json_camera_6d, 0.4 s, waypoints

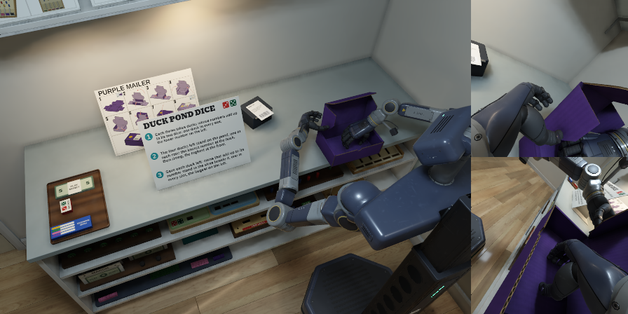R 534 -55 1685, -2 58 82, -97 20 -16, 50, tips 14 15 124, 21 80 125, 4 79 125, -13 80 121, -28 82 109. L 377 -159 1630, 92 -8 39, 33 73 -60, 57, tips 15 -5 123, 22 -78 125, 7 -76 126, -12 -76 121, -28 -80 110. Base. Camera 1290, -1 -64 -77
{"right": {"position": [0.534, -0.055, 1.685], "rotation": [0.257, 0.793, -0.552, -0.966, 0.200, -0.163], "gripper": 0.050, "thumb": [0.014, 0.015, 0.124], "index": [0.021, 0.080, 0.125], "middle": [0.004, 0.079, 0.125], "ring": [-0.013, 0.080, 0.121], "little": [-0.028, 0.082, 0.109]}, "left": {"position": [0.377, -0.159, 1.630], "rotation": [0.236, -0.680, -0.694, 0.326, 0.728, -0.603], "gripper": 0.057, "thumb": [0.015, -0.005, 0.123], "index": [0.022, -0.078, 0.125], "middle": [0.007, -0.076, 0.126], "ring": [-0.012, -0.076, 0.121], "little": [-0.028, -0.080, 0.110]}, "base": [0.000, 0.000, 0.000]}

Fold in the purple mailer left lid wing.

{"right": {"position": [0.537, -0.048, 1.694], "rotation": [0.255, 0.794, -0.553, -0.967, 0.194, -0.167], "gripper": 0.047, "thumb": [0.015, 0.016, 0.124], "index": [0.021, 0.078, 0.125], "middle": [0.004, 0.079, 0.125], "ring": [-0.012, 0.079, 0.122], "little": [-0.027, 0.082, 0.109]}, "left": {"position": [0.347, -0.151, 1.624], "rotation": [0.237, -0.680, -0.694, 0.312, 0.730, -0.609], "gripper": 0.053, "thumb": [0.015, -0.012, 0.124], "index": [0.021, -0.079, 0.125], "middle": [0.004, -0.079, 0.126], "ring": [-0.012, -0.080, 0.122], "little": [-0.027, -0.082, 0.109]}, "base": [0.000, 0.000, 0.000]}
